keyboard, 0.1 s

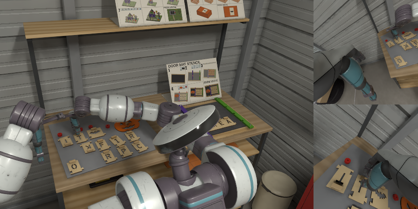R -403 969 1248, 1 100 0, -48 0 88, 23, tips 22 37 153, 30 80 155, 6 79 155. L -431 718 795, -1 100 0, 66 0 -75, 119, tips 21 14 152, 30 -130 154, 6 -130 154. Base. Camera 1021, 3 53 85, 100 -6 0

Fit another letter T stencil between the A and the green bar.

R> d1 f6 s1
